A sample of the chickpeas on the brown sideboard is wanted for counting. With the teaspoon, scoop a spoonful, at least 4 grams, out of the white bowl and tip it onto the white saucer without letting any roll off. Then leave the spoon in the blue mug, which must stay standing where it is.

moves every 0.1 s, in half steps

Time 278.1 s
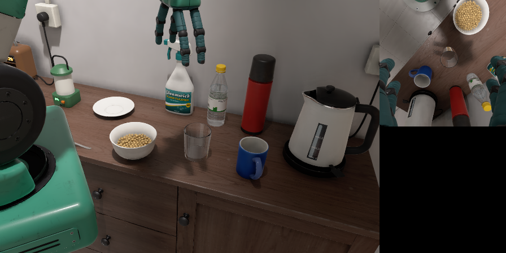C534 R497557419500600500453500588126t518426647i518574647m482574647r482426647e463457362

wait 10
R500504500
R500512500e500512500
R500526500e500526500
R500538500e499540499
R500548500e500546500
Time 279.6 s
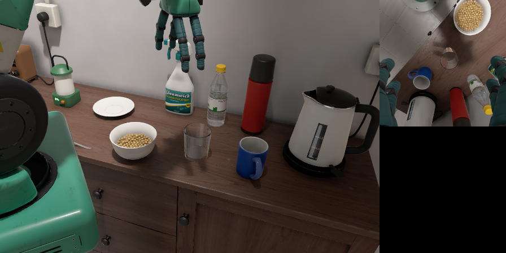C534 R497560419500600500453500588126t518426647i518574647m482574647r482426647e463461362

R500558500e503550503
R500556500e503550503
R500552500e501548501
R500548500e500548500
R500548500e500548500
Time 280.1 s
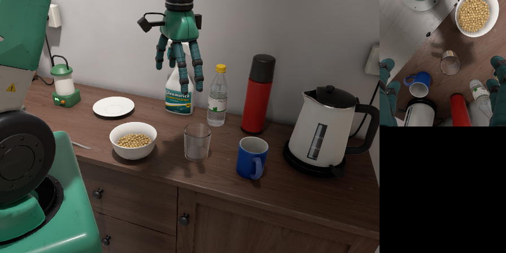C534 R497574419500600500453500588126t518426647i518574647m482574647r482426647e464473363

R500544500e500546500
R500546500e500546500
R500546500e500546500
R500546500e500546500
R500546500e500546500
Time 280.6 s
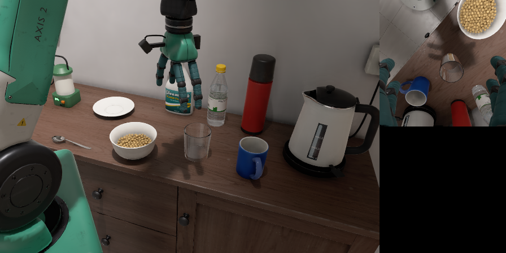C534 R497586419500600500453500588126t518426647i518574647m482574647r482426647e464484363

R500542500e499546499
R500546500e500548500
R500546500e500548500
R500548500e500548500
R500542500e499546499
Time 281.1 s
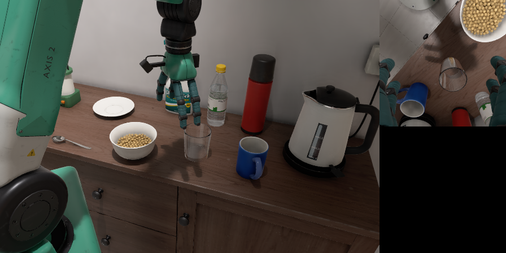C534 R497597419500600500453500588126t518426647i518574647m482574647r482426647e464495363

R500530500e497542494
R500518500e497526497
hold
hold
R491504502500494500500t500505500i500494500m500494500r500506500
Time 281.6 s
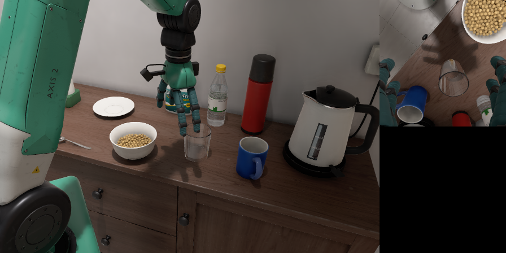C534 R497601419500600500453500588126t518426647i518574647m482574647r482426647e463501362

R481506506500486500500t500512500i500488500m500488500r500512500
R464512511500474500500t500511500i500489500m500489500r500511500
R450516513500462500500t500509499i500490499m500490499r500510499
R434520516500450500500t500506500i500489500m500489500r500511500
R423524519500442500500t500505500i500489500m500489500r500511500
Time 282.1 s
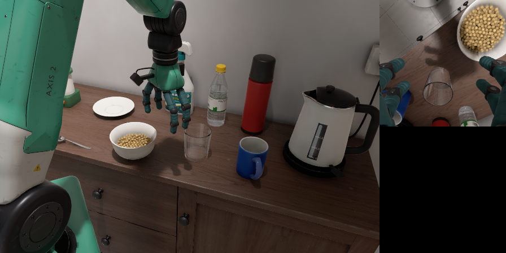C534 R489603421500600500437500577102t518440647i518558647m482558647r482442647e460501364

R418524523500440500500t500506500i500488500m500488500r500512500
R415526523500438500500t500507500i500489497m500489497r500511497
R415526523501436501500t500508500i500488492m500488492r500512492
R418528520500436503500t500509500i500486485m500486485r500514485
R420528521499438501500t500509496i500489487m500489487r500511487
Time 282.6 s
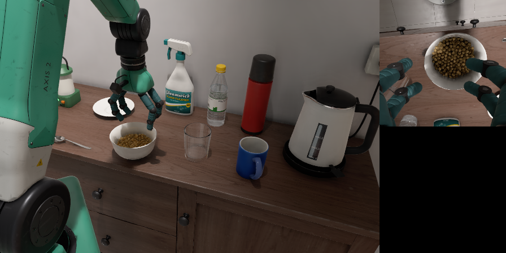C534 R467610427500600500405500530067t518453647i518536638m482536638r482464638e452502368

R422528521500438500500t500509492i500490492m500490492r500510492
R424528520501438501500t500509489i500490497m500490497r500510497
R427530517501436501500t500512488i500494500m500494500r500506500
R430532518500436500500t500510492i500495500m500495500r500505500
R431532519500438500500t500508496i500496500m500496500r500504500
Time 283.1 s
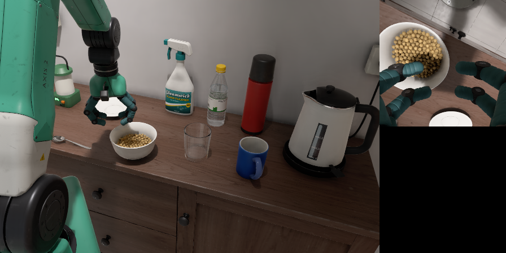C534 R449617432501600500403500478037t518471632i518523631m482523631r482477631e445504375

R431532519500438500500t500507499
R431532519500436503500t500506500
R433534518500436503500t500505500r500501500
R435534518501438501500t500499500i500499500m500499500r500501500
R441538515500438500500t500502498i500494498m500494498r500506498
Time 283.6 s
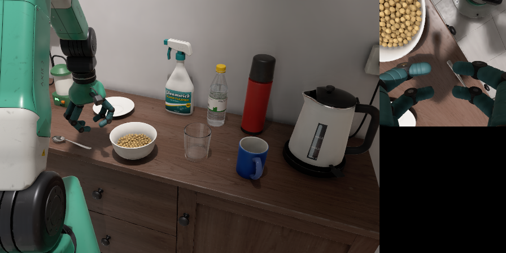C534 R434624436500600500424500435025t518479631i518520630m482520630r482480630e437509382

R447542513500440500500t500500499i500499500m500499500r500501500
R458540511500446500500t500504499i500496499m500496499r500504499
R468536510501454501500t500502501i500503501m500503501r500497501
R478528506501466501500t500501501
R487520504501478501500i500503501m500503501r500497501
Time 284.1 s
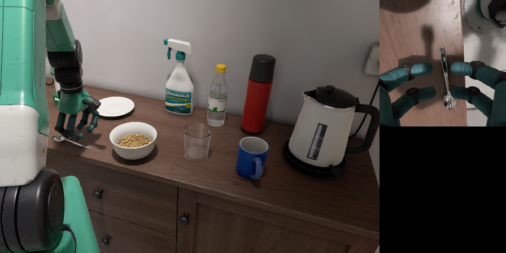C534 R423634439500600500462500407022t518481631i518518630m482518630r482482630e431515389

R493510501500488500500
hold
hold
hold
R503510497
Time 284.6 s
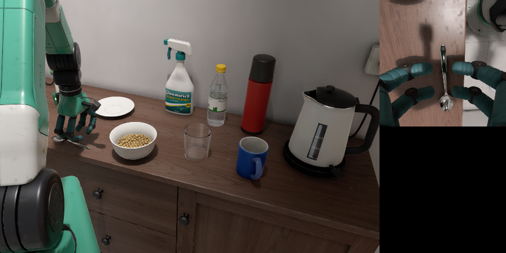C534 R422635439500600500467500405023t518481631i518519631m482519631r482481631e431516390

R504522496500496500500
R505536493500494500500
R505542493500494500500
R503538494500496500500
R501526499
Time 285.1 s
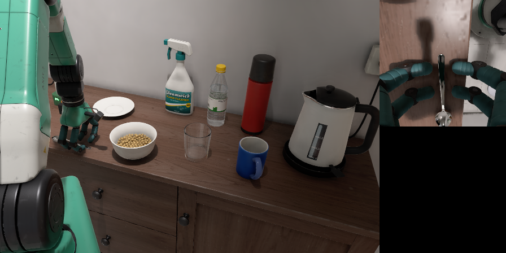C534 R423644438500600500471500404023t518481631i518519631m482519631r482481631e430519393

hold
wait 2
R500500500
R500504500
R500506500
R500508500
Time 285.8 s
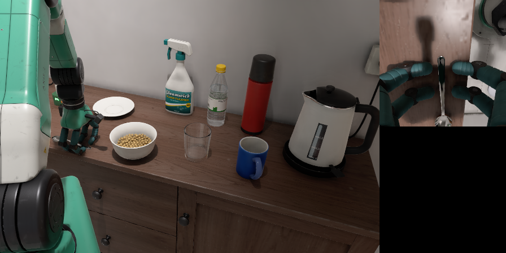C534 R423645438500600500471500404023t518481631i518519631m482519631r482481631e430520395

R500508500
R500508500
R500500500
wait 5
Rt500504500i500498500m500498500r500502500
Rt500506500i500495500m500495500r500505500
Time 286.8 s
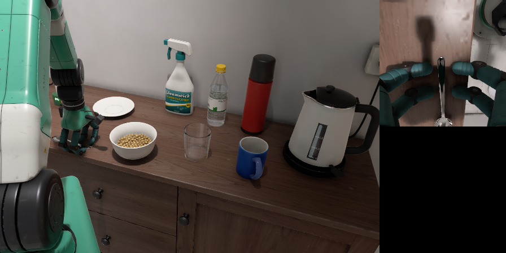C534 R423646438500600500471500404022t518482631i518519631m482519631r482481631e430521395

R500502500
Rt500503500i500495500m500495500r500505500
Rt500502500i500495500m500495500r500505500
Rt500502500i500495500m500495500r500505500
Rt500503500i500495500m500495500r500505500
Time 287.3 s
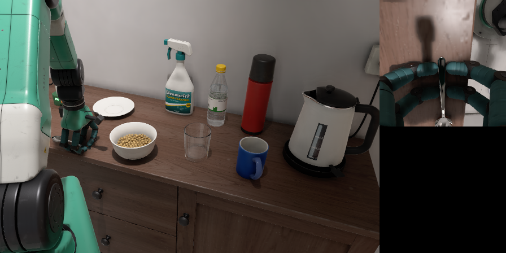C534 R423646438500600500471500404008t518488631i518511631m482512630r482489630e430521395

R500504500t500504500i500495500m500495500r500505500
R500502500t500504500i500495500m500501500r500499500
Rt500500499i500498499m500498499r500502499
Rt500502498i500495497m500495497r500505497
Ri500494496m500494497r500506497
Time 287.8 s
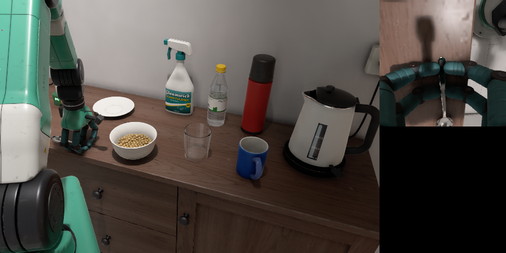C534 R423646437500600500471500404004t518489630i518509631m482510630r482490631e430521395

hold
Ri500495497
hold
hold
R500498500
R500494500
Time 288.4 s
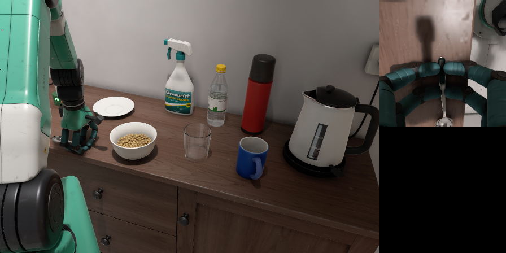C534 R423646437500600500471500404004t518490630i518509631m482509630r482490630e430521395

R500490500
R501482499
R506470497499502499500
R512456495497506497500
R519442491496510493500
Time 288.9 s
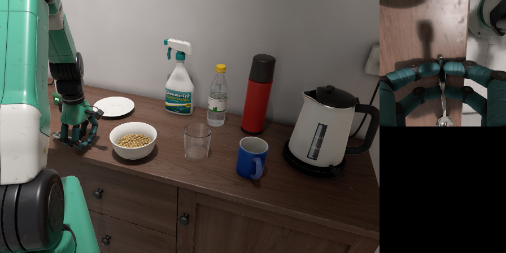C534 R424640437501600499470499405004t518490630i518509631m482509630r482491630e431518392

R526428487495514491500
R534418480494516487500
R539414478492518485500
R547420474491522484500
R557430470490526482500
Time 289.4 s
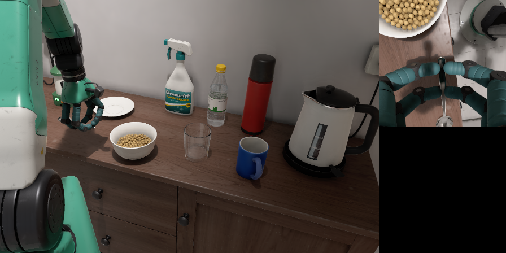C534 R433621432511599493456499410004t518490630i518509631m482509630r482491630e434508380

R567448464488528481500
R573464461487528480500i500494496m500496498
R580476457487530477500
R583482455487532477500
R585486453487532477500
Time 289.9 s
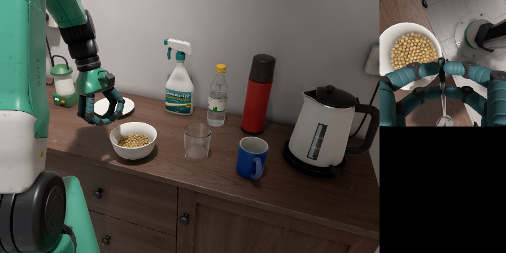C534 R451612422524595479435500424003t518490630i518509631m482509630r482491630e439505376

R585486453487532477500
R586486455487532477500
R584486456487530477500
R576488459488528478500
R563490465490524482500
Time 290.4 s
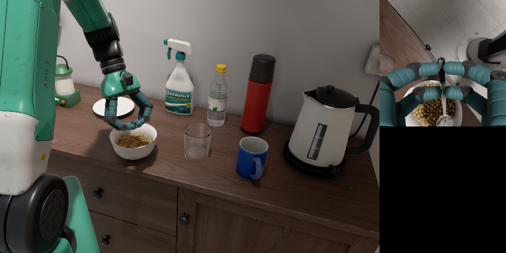C534 R471608411533587463418506443003t518490630i518509631m482509630r482491630e446505376

R547492474491518487500
R532494485495512491500
R516496494497506494500
R506498497
hold
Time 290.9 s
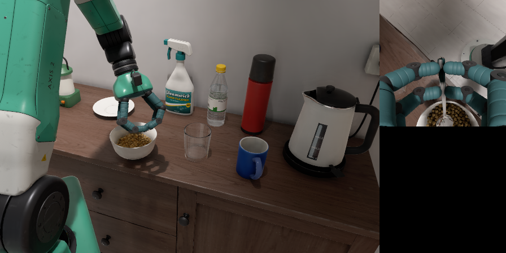C534 R479607407535583456414510451003t518490630i518509631m482509630r482491630e449506377

hold
R499504501496500498500
R497508506492500497500
R494514511483502493500
R494518514476504492500
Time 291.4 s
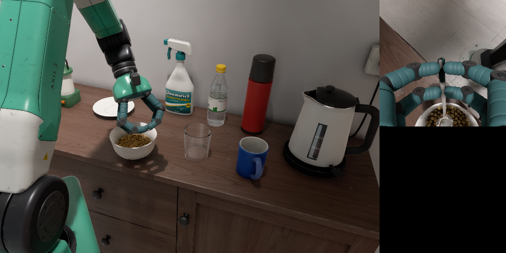C534 R478608407536580451414509450003t518490630i518509631m482509630r482491630e449509381

R492524518471504491500
R491528519471504491500
R491530517475504493500
R492530512481502493500
R494528511
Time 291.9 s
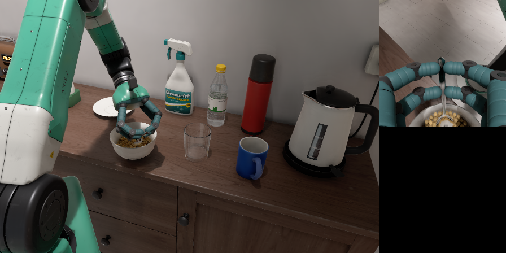C534 R476614411539565435412504452003t518490630i518509631m482509630r482491630e447522397

R495528510496500498500
R495526510
R495526510503500503500
R494522511507500505500
R494518514510500505500
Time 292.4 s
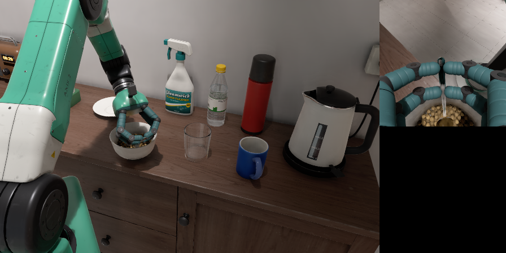C534 R475621414539565435412504452003t518490630i518509631m482509630r482491630e447526401

R494516514511500506500
R492516515512500508500
R492516512515500508500
R494516511518500508500
R494514511519500509500
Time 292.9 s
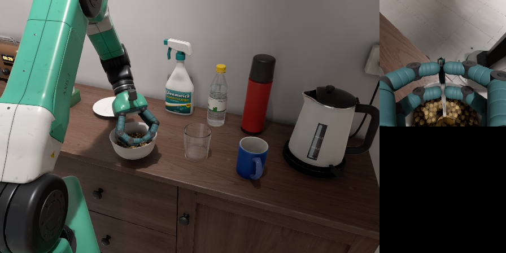C534 R473625417534575443412504452003t518490630i518509631m482509630r482491630e447525400

R495512510521500511500
R495508510522500512500
R497506508522500512500
R495504507521502511500
R497502506521502511500
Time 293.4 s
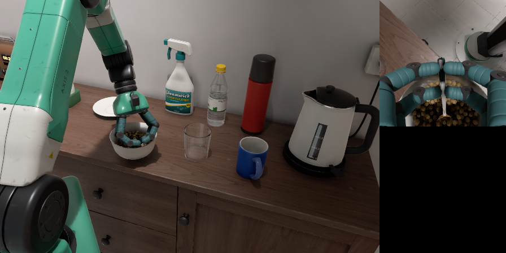C534 R472627420526586457412504453003t518490630i518509631m482509630r482491630e449519394

R498500504519500509500
R498500504519500509500
R499502501518500511500
R500502500518500511500
R501500499519500509500
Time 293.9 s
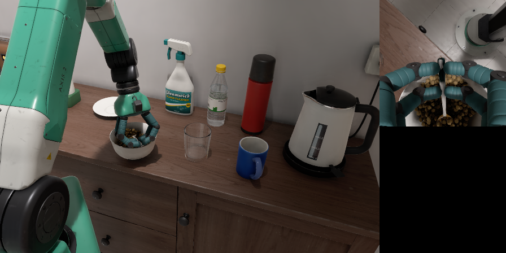C534 R471628420519594471411504454003t518490630i518509631m482509630r482491630e451514388

R500498500519500509500
R500498497519500509500
R502498496521500511500
R503496494521500511500
R503496494521500511500
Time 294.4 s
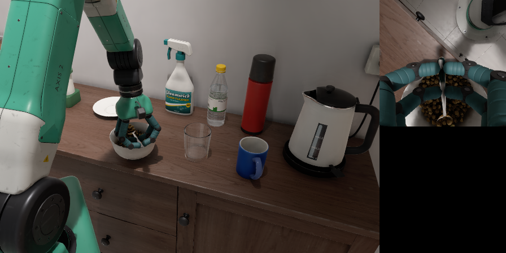C534 R471627420511599487411504454003t518490630i518509631m482509630r482491630e454509380

R505498493522500512500
R505498490522500512500
R506496489522500512500
R506496486522500512500
R505496488521500511500
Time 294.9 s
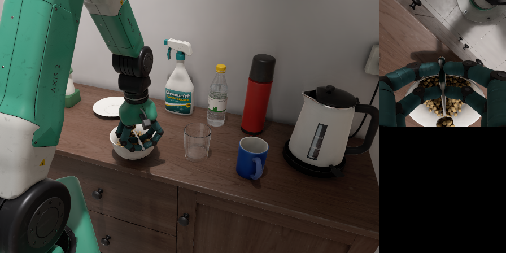C534 R472627418501600506411503455003t518490630i518509631m482509630r482491630e457504372

R506498489517500509500t500501499i500494495m500497499
R506498492514500506500
R505498493
R502498496504500502500
hold
